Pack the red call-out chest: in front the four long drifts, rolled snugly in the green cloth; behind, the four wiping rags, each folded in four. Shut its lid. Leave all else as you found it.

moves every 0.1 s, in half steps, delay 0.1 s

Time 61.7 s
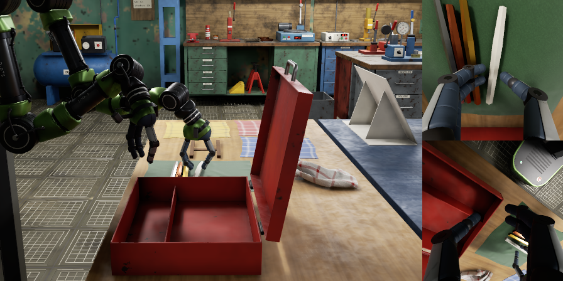C516 R452603574500600499437500578043t500470645i512530647m488530647e366589585 L486631636500600500600500492024t500521645i512480647m488480646e392582677

hold
hold
L498500501500502500500
L498498501
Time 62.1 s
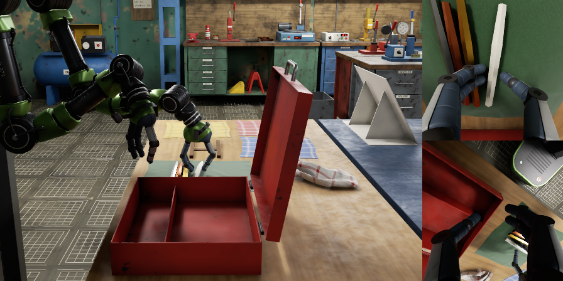C516 R452603574500600499437500578043t500470645i512530647m488530647e366589585 L487632636500600500600500492024t500521645i512480647m488480646e392582677

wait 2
L498500501
hold
L498504501
L498504500
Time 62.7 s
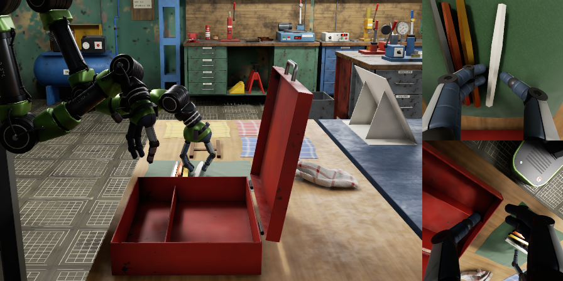C516 R452603574500600499437500578043t500470645i512530647m488530647e366589585 L486632636500600500600500491024t500521645i512480647m488480646e392582677

L498506500
L498506500
L500506502
L498506501
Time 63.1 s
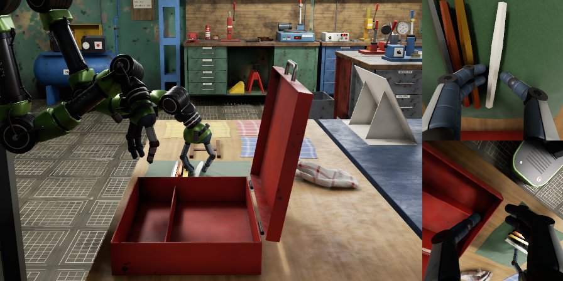C516 R452603574500600499437500578043t500470645i512530647m488530647e366589585 L486633636500600500600500491024t500521645i512480647m488480646e392582677

L498506501
L498504501
Lm500499501
Lm500498501
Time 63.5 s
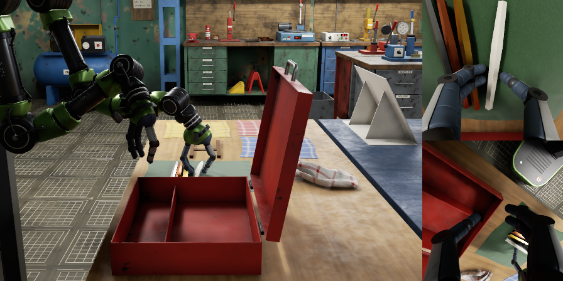C516 R452603574500600499437500578043t500470645i512530647m488530647e366589585 L487634636500600500600500491024t500521645i512480647m488481646e392582677

Lm500497501
hold
Lm500496501
hold
Lt500496500i500505500m500503501
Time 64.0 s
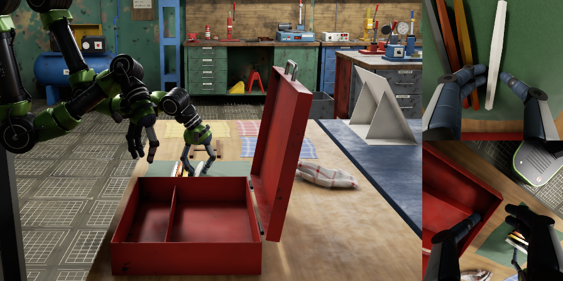C516 R452603574500600499437500578043t500470645i512530647m488530647e366589585 L487634636500600500600500491024t500521645i512480647m488481646e392582677

hold
Lt500496500i500505500m500504500
Lt500496500i500505500m500505500
Lt500499500i500501500m500501500
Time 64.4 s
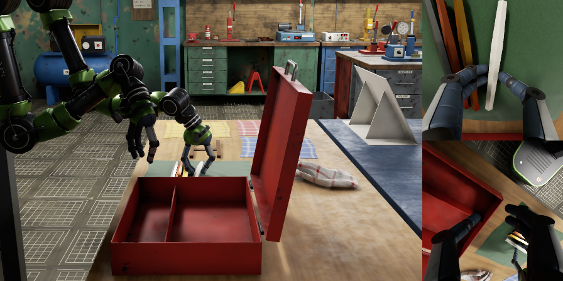C516 R452603574500600499437500578043t500470645i512530647m488530647e366589585 L487634636500600500600500491017t500518645i512484647m488484647e392582677

Lt500493497i500505498m500506498
Lt500486494i500510496m500511495
Lt500482492i500514494m500515494
hold
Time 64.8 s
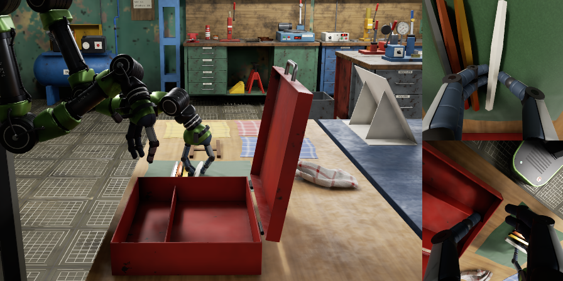C516 R452603574500600499437500578043t500470645i512530647m488530647e366589585 L486634636500600500600500491014t500516645i512486646m488485646e392582677

hold
L498498501500498500500t500488495i500510496m500511496
L496498501500496500500t500493498i500507498m500508498
L494496500500494500500t500497499i500503499m500504499
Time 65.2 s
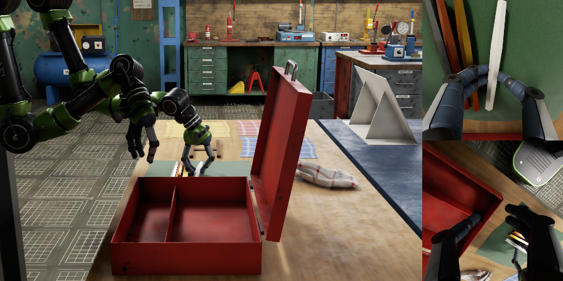C516 R452603574500600499437500578043t500470645i512530647m488530647e366589585 L486634636500600500600500491012t500515644i512486646m488486646e392582677

L492496500500494498500
L492496500500494498500
L491496502t500496499
L489498501500496500500
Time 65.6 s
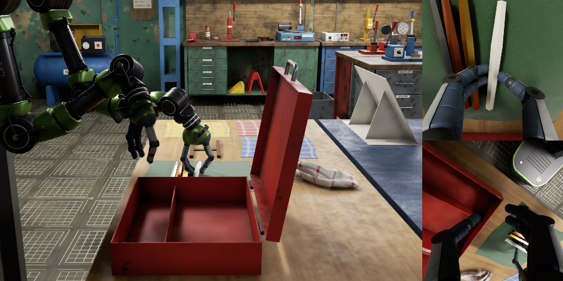C516 R452603574500600499437500578043t500470645i512530647m488530647e366589585 L486634636500600500600500494014t500517645i512486646m488486647e391582677

L489498501
L490500499
L490500499500498500500
L490500499500496500500
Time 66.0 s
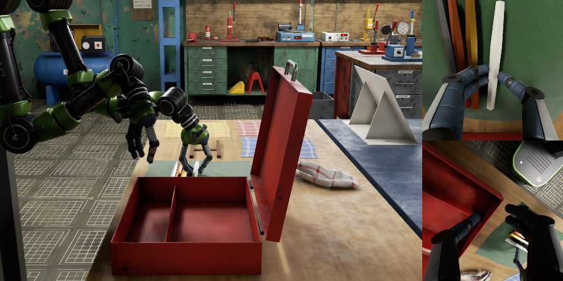C516 R452603574500600499437500578043t500470645i512530647m488530647e366589585 L484634636500600500600500496013t500517645i512486646m488487646e390582677

L489500501
L489500501
hold
hold
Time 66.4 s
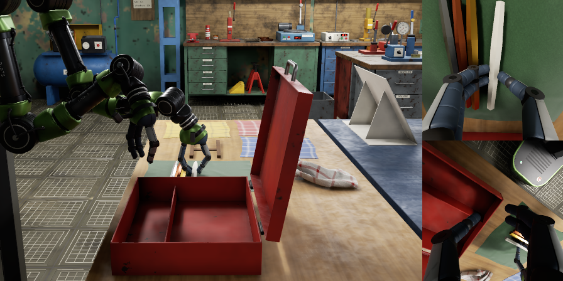C516 R452603574500600499437500578043t500470645i512530647m488530647e366589585 L483634636500600500600500498012t500517645i512487646m488488646e389583677

hold
hold
L498496501
L500492500
L500486500
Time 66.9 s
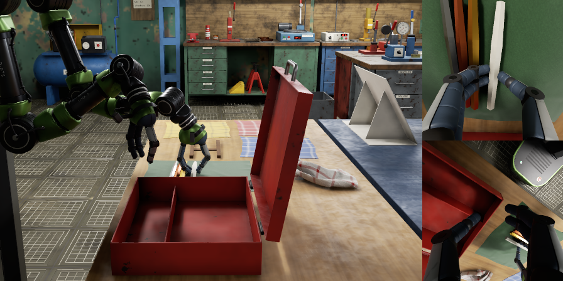C516 R452603574500600499437500578043t500470645i512530647m488530647e366589585 L483634636500600500600500498012t500517645i512487646m488488646e389583677

L500480500
L494476500t500496499
L485476500i500502499m500502499
L479480501t500497499i500502499m500502499
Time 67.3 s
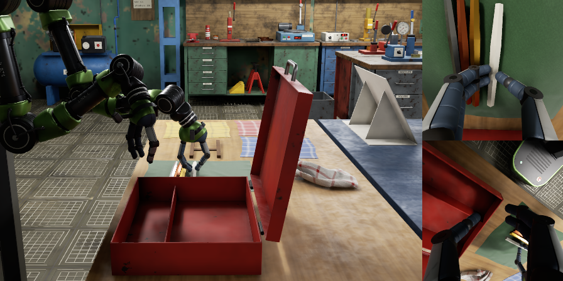C516 R452603574500600499437500578043t500470645i512530647m488530647e366589585 L483631636500600500600500498007t500513644i512489645m488489645e389583677

L475484500t500501502i500499502m500498502
L473490499t500498499i500501500m500501500
L473494499t500491497i500507498m500507498
L473498501t500501501i500499501m500499501
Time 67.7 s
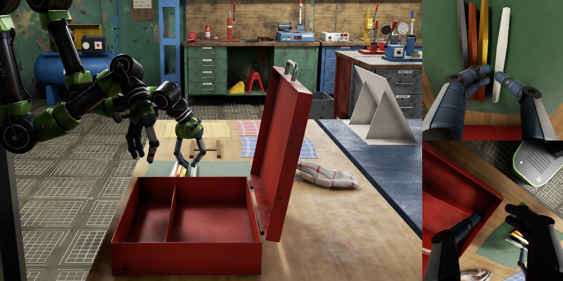C516 R452603574500600499437500578043t500470645i512530647m488530647e366589585 L480629636500600500600500498006t500512644i512489646m488489646e387584678

L473500501m500497501
L479500503
Lt500503501
L494500500
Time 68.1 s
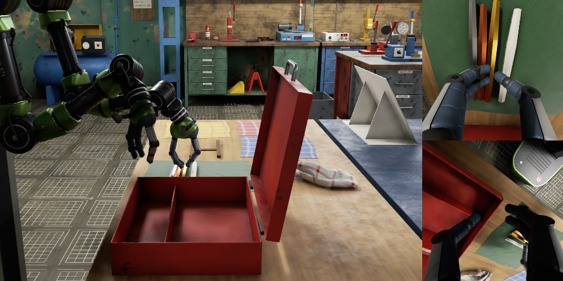C516 R452603574500600499437500578043t500470645i512530647m488530647e366589585 L476629636500600500600500498006t500512645i512489647m488489646e384585679

hold
Ri500499500m500499500 L498498501t500501500i500499500m500499500
R498498508500496500500t500504500i500495500m500495500 L497496503t500509500i500491500m500491500
R495498519500490500500 L492492506t500510500i500490500m500490500
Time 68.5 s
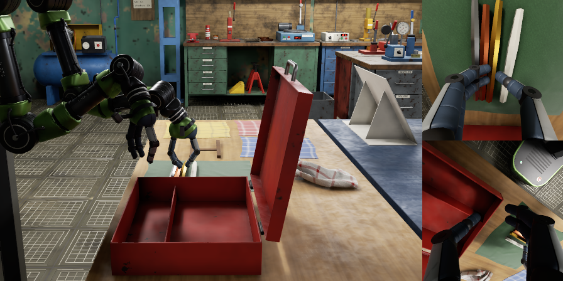C516 R452603574500600499437500578043t500470645i512529647m488529647e366589585 L475629636500600500600500498009t500513645i512488647m488488646e384585679

R494500538500478500500i500495500m500495500 L485490509
R492502556500468500500t500504500i500496500m500496500 L478486513
R493506568500460500500t500499500i500499500m500499500 L473486518
R491508574502458500500t500508498i500494498m500494498 L469486523
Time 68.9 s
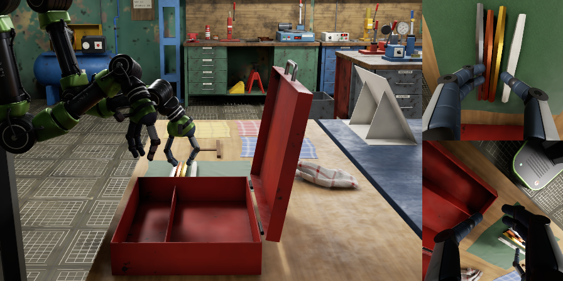C516 R451603580500600499428500569032t500474645i512524647m488524647e364590585 L473627637500600500600500498027t500523645i512479647m488479646e382586680

R493512577502456500500t500502500i500499500m500499500 L466492528500498500500
R492516579502456499500t500506499i500495499m500495499 L463494532
R492522580502456499500t500513496i500489497m500489497 L458498537
R493532585500456498500t500502500i500498500m500498500 L454500542
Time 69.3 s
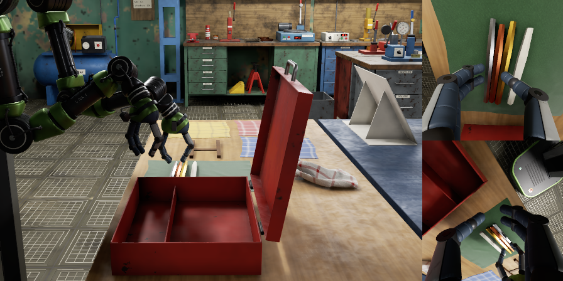C516 R451605592500600500413500550024t500479644i512520646m488520646e361590585 L468626641500600500600500499028t500523645i512478647m488478646e377587683

R493542585500456500500t500495502i500504501m500504501 L451502547
R493552583500456500500i500507502m500507502 L448502549
R493558575502456500500 L449504547
R494564564502458500500 L450506543
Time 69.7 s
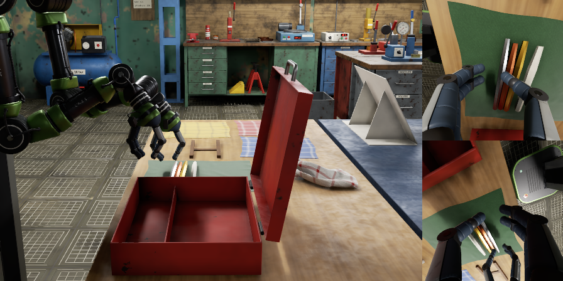C516 R450612605500600499404500527026t500478645i512521646m488521646e358590585 L460626649500600500600500499028t500523645i512478647m488478646e369589688

R493574552502464499500 L453514538
R493582542502470499500 L455524532
R495582528500478498500 L461530525
R495574519500484500500 L469532517
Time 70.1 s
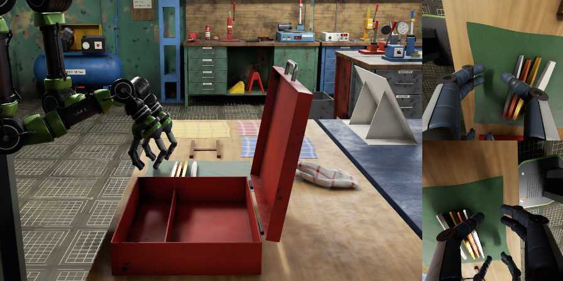C516 R449624614500600500400500507027t500477645i512521646m488521646e355590584 L453629655500600500600500499028t500523645i512478647m488478646e361590693

R496554509 L479524511
hold
hold
hold
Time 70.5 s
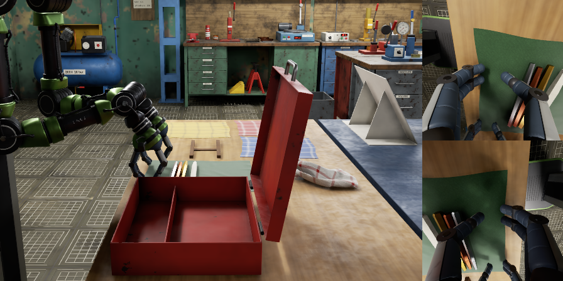C516 R449633616500600499400500502027t500477645i512521646m488521646e353590583 L450633657500600500600500499028t500523645i512478647m488478646e356590695

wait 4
R500500502
R501500502
hold
hold
hold
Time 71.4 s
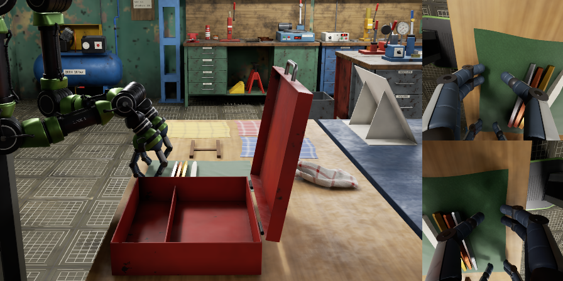C516 R449633616500600500400500502027t500477645i512521646m488521646e353590583 L450633657500600500600500499028t500523645i512478647m488478646e356590696

hold
L498500500
R498502500 L498502500
R498504500 L498506500
R498506500 L498506500
R498508500 L498508500
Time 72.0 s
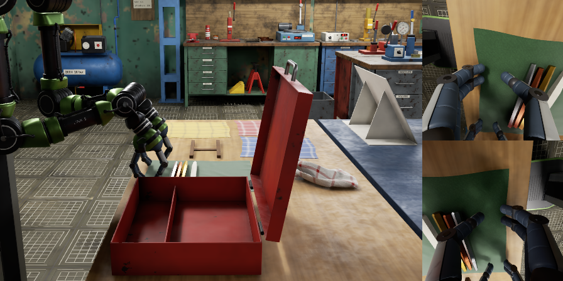C516 R449634616500600500400500502027t500477645i512521646m488521646e353590583 L450633657500600500600500499028t500523645i512478647m488478646e356590696

R498508500 L498508500
R498506500 L498508501
R498504501
hold
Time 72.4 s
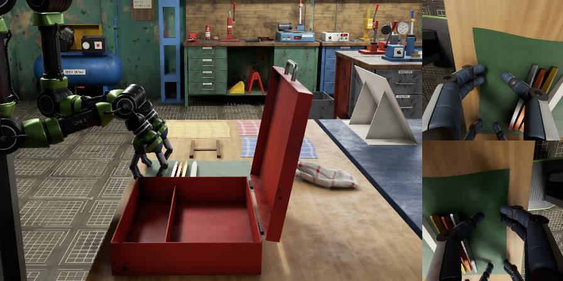C516 R449635616500600500400500502027t500477645i512521646m488521646e353590583 L450635657500600500600500499028t500523645i512478647m488478646e356590696

hold
R500502500t500504500i500497500m500497500 L502502500t500496500i500504500m500503500
R504502501i500496500m500496500 L504502501t500495500i500505500m500504500
R506504500t500504500 L506502500m500504500
R506504500t500505500i500496500m500496500 L506502500t500495500i500505500m500504500
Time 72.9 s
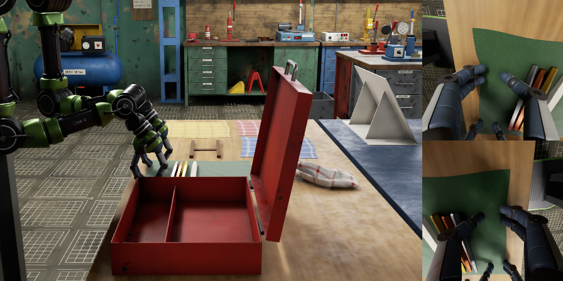C516 R449635616500600500400500502024t500479645i512520646m488520646e353590583 L450635657500600500600500499023t500521645i512481646m488480646e356590695

R506504500t500504500i500496500m500496500 L506502500t500495500i500505500m500504500
R504504499t500504500 L506502500t500496500m500504500
R504504499t500504500i500496500m500496500 L506502501t500495500i500504500m500504500
R504504499t500504501i500496501m500496501 L506502501t500496500i500504500m500504500
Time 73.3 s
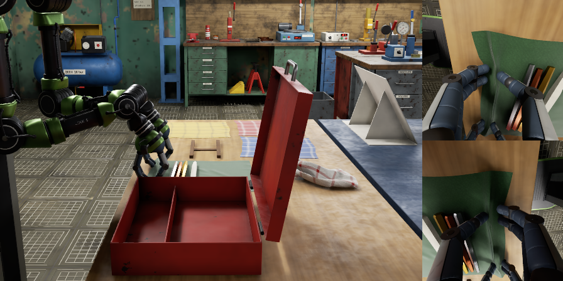C516 R451635616500600500400500502014t500484645i512515646m488515646e354590583 L451635657500600500600500499013t500515645i512486646m488485646e357590695

R506504500t500504501 L506502501t500496500i500504500m500504500
R506504500t500504500i500496500m500496500 L506504500t500496500i500504500m500504500
R506504500t500505500i500495500m500495500 L508504500t500496500i500504500m500504500
R506504500t500505500i500495500m500495500 L508504500t500496500i500504500m500504500
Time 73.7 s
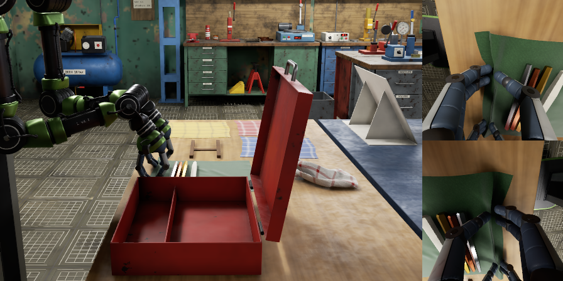C516 R452635616500600500400500502005t500489645i512511647m488511647e355590584 L452635657500600500600500499004t500511645i512490646m488489646e358590694

R506504500t500504500i500495500m500495500 L508504500t500496500i500504500m500504500
R506504500t500505500i500495500m500495500 L506504501t500496500i500505500m500505500
Rt500505500i500495500m500494500 L504504501t500495500i500505500m500505500
Rt500506500i500494500m500494500 Lt500495500i500501500m500506500
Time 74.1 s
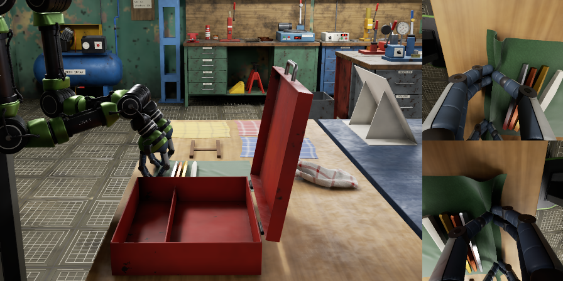C516 R453635616500600500400500502000t500493646i512507647m488508647e357590584 L454635656500600500600500499000t500507646i512493647m488492647e359590694

Rt500507496i500494497m500494497 Lt500499499m500507499
Rt500521488i500482491m500483491 Lt500497499i500503499m500503499
Rt500532479i500473485m500473485 Lt500485492i500513494m500512494
R498506500t500534476i500471483m500472483 Lt500473484i500522489m500520489
